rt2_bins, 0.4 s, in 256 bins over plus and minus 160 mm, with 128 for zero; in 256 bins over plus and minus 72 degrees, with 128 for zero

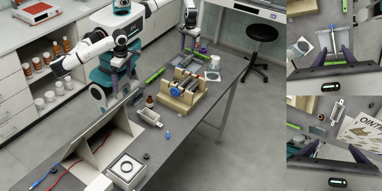R 320 -320 225, 0 0 -100, 18 -98 0, 128. L 375 281 125, 0 -1 -100, -100 4 0, 62. Base. Camera 1046 -1166 1122, -43 61 -66, 82 58 0

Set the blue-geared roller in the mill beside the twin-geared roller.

0 128 128 128 128 128 128 0 127 128 121 128 128 128 131 128 128 128
